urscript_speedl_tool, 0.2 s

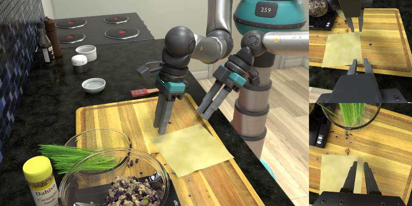R 3 454 612, -21 97 -11, -40 1 91, 21. L 127 455 673, -57 78 -25, -40 0 92, 21. Camera 517, -1 53 85, 100 2 0

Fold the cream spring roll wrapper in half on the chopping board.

speedl(in_tool([0.004, 0.012, 0.041, 0.00, 0.00, 0.00]), a=5) # right
rq_move(189) # right
speedl(in_tool([-0.023, -0.004, 0.025, 0.00, 0.00, 0.00]), a=5) # left
rq_move(189) # left
